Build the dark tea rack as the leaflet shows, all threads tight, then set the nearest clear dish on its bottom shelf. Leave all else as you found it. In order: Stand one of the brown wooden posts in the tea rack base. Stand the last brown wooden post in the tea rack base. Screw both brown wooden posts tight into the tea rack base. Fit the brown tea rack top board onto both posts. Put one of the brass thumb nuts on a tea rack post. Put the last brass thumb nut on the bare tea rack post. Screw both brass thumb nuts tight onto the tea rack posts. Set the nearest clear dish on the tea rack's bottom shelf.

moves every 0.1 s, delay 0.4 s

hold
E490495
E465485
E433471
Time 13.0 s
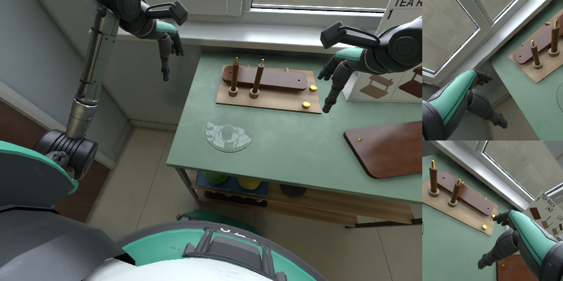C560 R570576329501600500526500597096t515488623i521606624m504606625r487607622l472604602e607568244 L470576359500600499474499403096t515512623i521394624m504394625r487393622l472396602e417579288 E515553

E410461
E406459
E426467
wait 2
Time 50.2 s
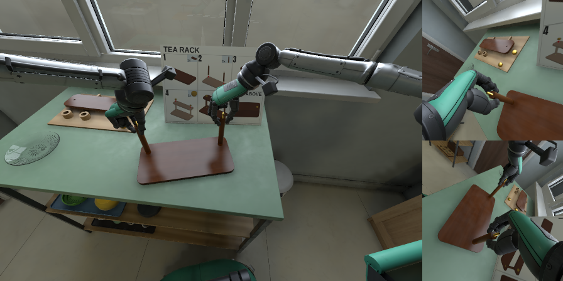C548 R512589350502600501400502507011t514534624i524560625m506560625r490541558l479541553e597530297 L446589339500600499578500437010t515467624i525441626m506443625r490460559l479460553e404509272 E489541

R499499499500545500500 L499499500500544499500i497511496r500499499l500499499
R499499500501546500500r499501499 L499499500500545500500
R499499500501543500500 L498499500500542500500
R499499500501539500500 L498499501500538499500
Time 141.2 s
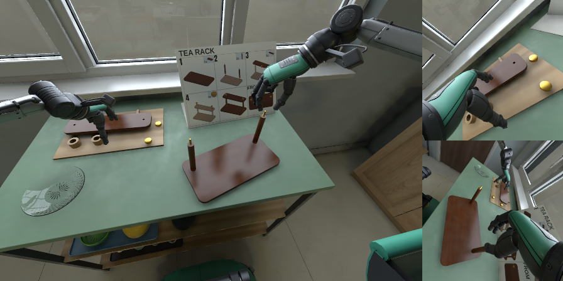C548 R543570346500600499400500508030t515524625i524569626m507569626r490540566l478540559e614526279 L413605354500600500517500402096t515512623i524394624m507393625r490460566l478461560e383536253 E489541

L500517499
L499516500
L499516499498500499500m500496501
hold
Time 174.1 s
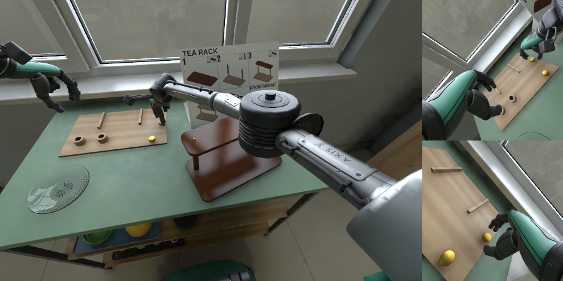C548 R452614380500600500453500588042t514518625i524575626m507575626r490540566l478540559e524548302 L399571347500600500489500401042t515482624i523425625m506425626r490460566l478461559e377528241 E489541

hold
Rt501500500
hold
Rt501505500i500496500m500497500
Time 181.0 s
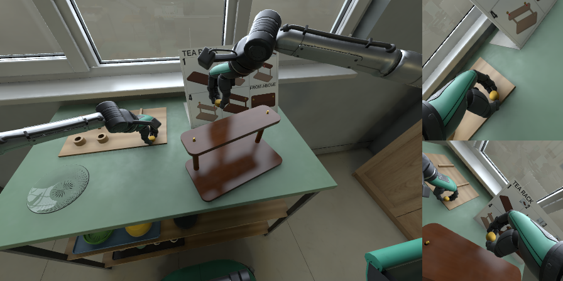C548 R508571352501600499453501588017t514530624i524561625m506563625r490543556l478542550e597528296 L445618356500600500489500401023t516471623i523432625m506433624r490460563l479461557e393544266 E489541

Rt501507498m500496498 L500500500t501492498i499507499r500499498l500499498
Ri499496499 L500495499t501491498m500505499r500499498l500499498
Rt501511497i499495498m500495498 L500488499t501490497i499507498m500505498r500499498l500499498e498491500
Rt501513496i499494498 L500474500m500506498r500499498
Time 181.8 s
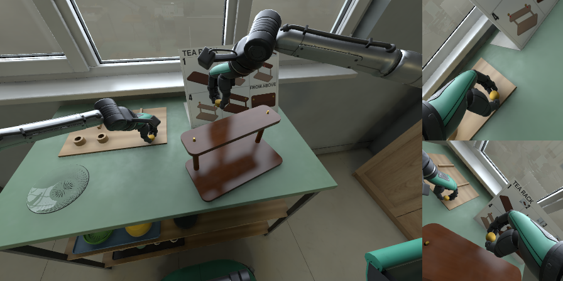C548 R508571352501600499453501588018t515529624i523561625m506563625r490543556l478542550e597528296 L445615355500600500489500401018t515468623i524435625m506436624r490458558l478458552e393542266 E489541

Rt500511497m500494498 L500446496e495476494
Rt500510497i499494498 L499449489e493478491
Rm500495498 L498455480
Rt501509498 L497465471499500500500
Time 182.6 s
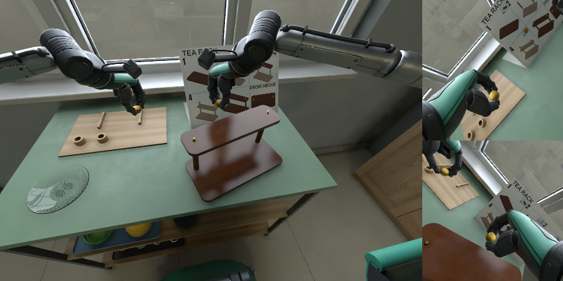C548 R508571352501600499453501588018t514529624i524561625m507563625r490543556l478542550e597528296 L444577350500600500489500401018t515469623i523435625m507436624r490458556l478458551e387527260 E489541

L499499497
hold
hold
hold
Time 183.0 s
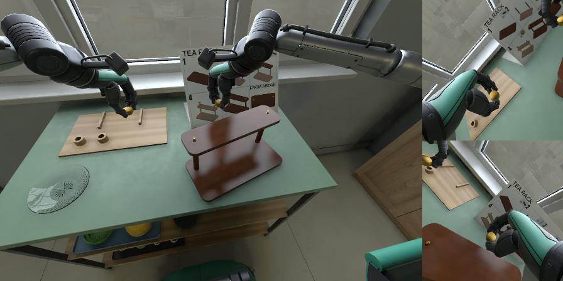C548 R508571352501600499453501588018t514529624i524561625m507563625r490543556l478542550e597528297 L444572340500600500490500401018t515469623i523435625m507436624r490458556l478458551e383525253 E489541

Rt501511498i499494498 B500498501
B498493504
R501500500 B496485508
Rt501510497 L503499499 B494477512
Rt501508498i499495499 B493469517
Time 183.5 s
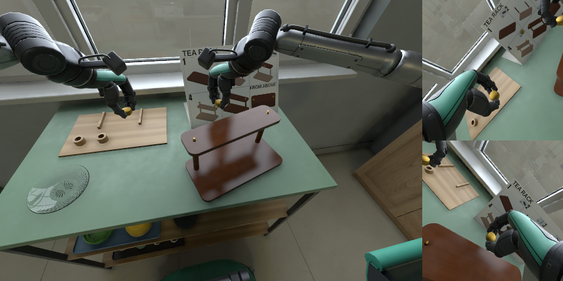C548 R508571352501600499453501589018t514529624i524561625m507563625r490543556l478542550e597528296 L443571339500600499489499401018t515469623i523435625m507436624r490458556l478458551e382525252 E489541

Rt501507498i499496499m500496499 B491462521
B490456524
Rt500506499m500497499 Lt502489497r500499500 B489451526
Ri499496499l500500501 B489447529
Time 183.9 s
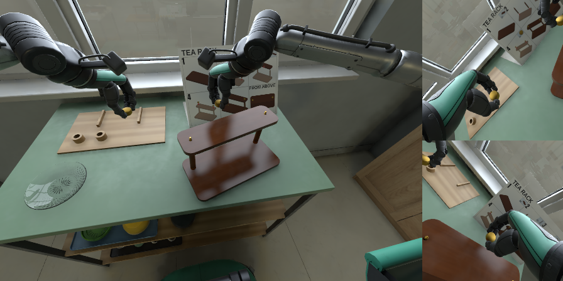C548 R508571352501600499453501588018t514529624i524561625m507563625r490543556l478542550e597528296 L444572339500600499489499401018t515469623i523435625m507436624r490458556l478458551e382525253 E489541

Rt500506499i499497499 B488444530
Rr500500501 L501499500 B487443531
Rt501505499m500498499l501499501 B487443531
Rr500499501 B488444531
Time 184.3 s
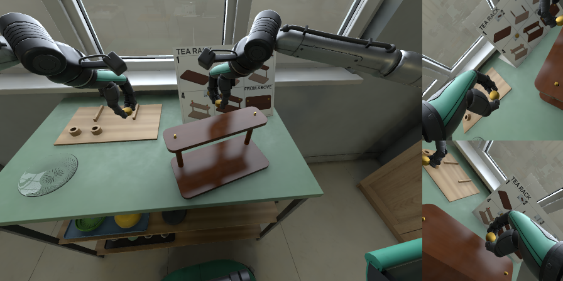C548 R508571352501600499453501588019t514528624i524561626m507563625r490543556l478542551e596528296 L444572339500600499489499401018t516469623i523435625m507436624r490457556l478458551e380525254 E489541

Rr500499501l501499501 B488446530
Ri500498499l500500501 B488449528
Rr500500502l500500502 B489454525
Rt500505499 B491460521
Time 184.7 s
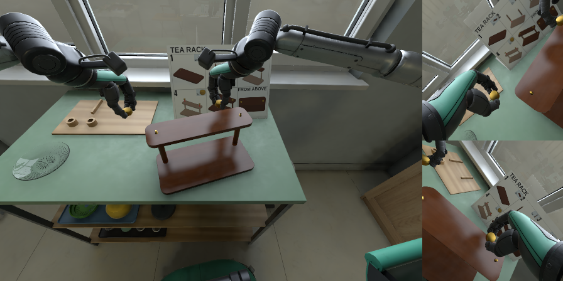C548 R508571352501600499453501589019t514528624i523561625m507563625r490543557l478541552e595528296 L443571339500600499489499401018t516469623i523435625m507436624r490457556l478458551e380525254 E489541

Rt500506498 B492467518
Ri500497499 B494474514
Rt500507498r500500499l500500499 B496482510
Rt501508498i499495499m500496499r499500498 B498490505
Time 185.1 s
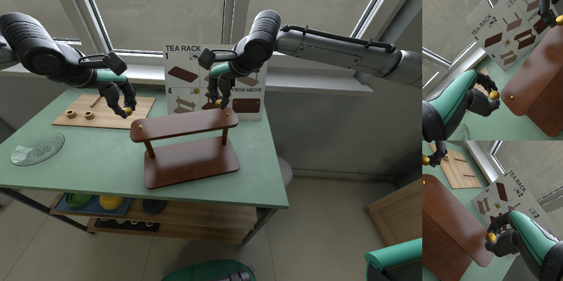C548 R508571352500600499453501589019t514528624i524562625m507563625r490542559l478541553e595528296 L443571339500600499489499401018t516469623i523435625m507436624r490457556l478458551e380525254 E489541

Rt501509498r499501497l500501498
Rm499495498
hold
Rr500500499l500500499
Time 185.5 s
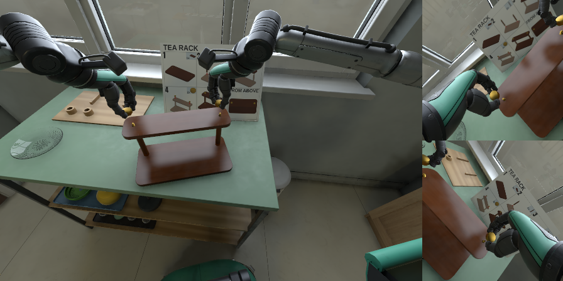C548 R508571352500600499453501589019t514529624i524562625m507564625r490542559l478541553e596528296 L443571339500600499489499401018t516469623i523435625m507436624r490457556l478458551e381525253 E489541

hold
hold
hold
hold
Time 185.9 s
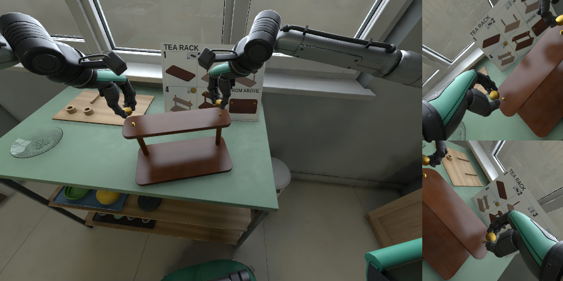C548 R508571352501600499453501588018t514529624i524561625m506563625r489543557l478542552e598528296 L444572339500600499489499401018t516469623i523435625m507436624r490457556l478458551e383525252 E489541

R500499500500490500500 L500499500500490500500
R501499500500478500500 L501499500500478500500m500504499
R503499500500465500500 L502499500500465500500
R503499500500456500500t501511497i499494498 L502499500500456500500e520492527
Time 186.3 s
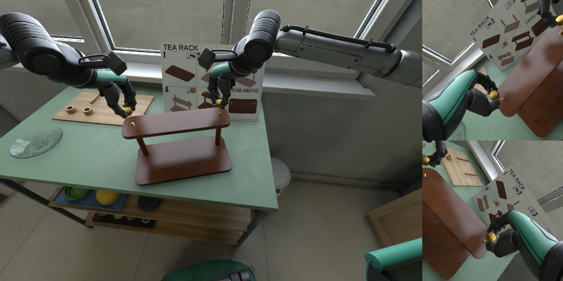C548 R508571352501600499453501588018t514529624i524561625m506563625r490543556l478542551e597528296 L443572339500600499489499401018t516469623i523435625m507436624r490457556l478458551e382525252 E489541

R503498501500450501500m500495498 L501499501500450500500
R502498501499449501500 L501498501500448501500
R501498501499449501500e478507515 L501499501499448501500e536494535
R501499500500448501500 L502500500499449501500e539483531
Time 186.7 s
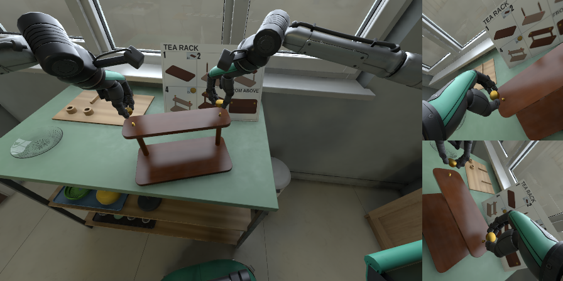C548 R509571352501600499426501567018t514529624i524561625m506563625r490543556l478542551e599529295 L444572339501600499524499403018t516468623i524435625m507436625r490457556l478458551e385524256 E489541

R501498500500448501500 L502500500499449501500e541472525
R502499499500448500500 L501498500499449501500e545466522
R501499499500448500500 L501498500499449501500e547466516
R501500499500450499500 L501498500499451500500e545472512
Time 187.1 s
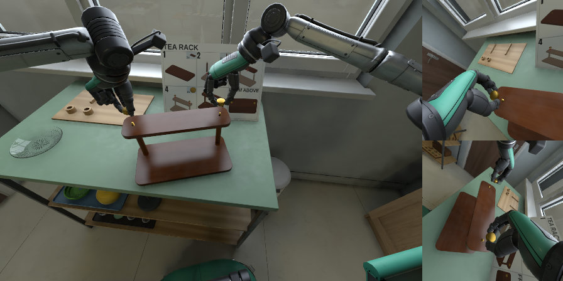C548 R509571352501600499400501502018t514529624i524561625m506563625r490543556l478542551e595533298 L444571340501600499582499443018t516468623i524435625m507436625r490457556l478458551e396522269 E489541

R501500499499460499500 L501498500500460500500e537482509
R501498500500472499500 L500497501500472500500
R501498499500484499500 L500498500500485500500e512499504
R501499499500492499500 L500500499500493500500
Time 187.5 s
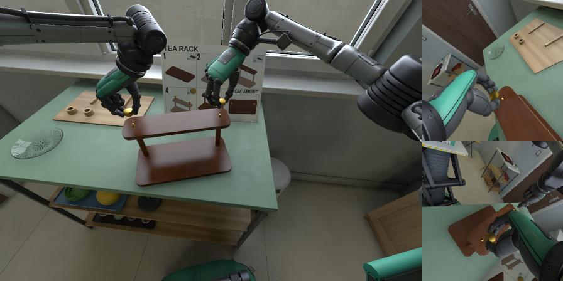C548 R510571352499600500424499435018t514529624i524561625m506563625r490543556l478542551e579533306 L445572340500600499599500511018t516468623i524435625m507436625r490457556l478458551e414510278 E489541

hold
L500500500500499500500
R500500500501500499500
hold
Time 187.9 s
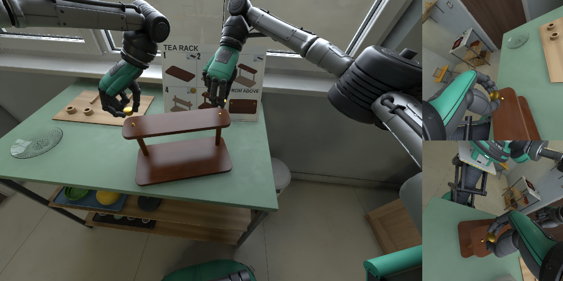C548 R511570352500600499451499413018t514529624i524561625m506563625r490543556l478542551e566532310 L445571340500600499590500545018t516468623i524435625m507436625r490457556l478458551e425506281 E489541

L500499499
R500499499
R500500499 L500500499
R500503500 L500506499
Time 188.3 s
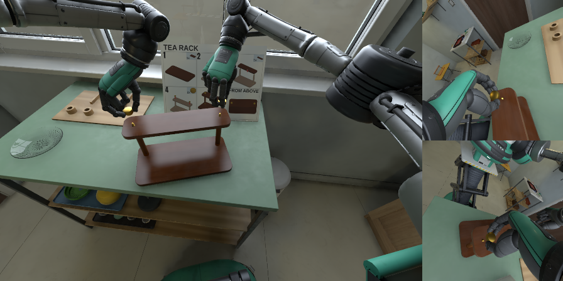C548 R511570352501600500453500412018t514529624i524561625m506563625r490543556l478542551e565532310 L445571340500600499589500546018t516468623i524435625m507436625r490457556l478458551e425506281 E489541

R499506500 L499513498
R498512500 L499516498
R498515500 L499515498
R499514500 L499510498t500489497
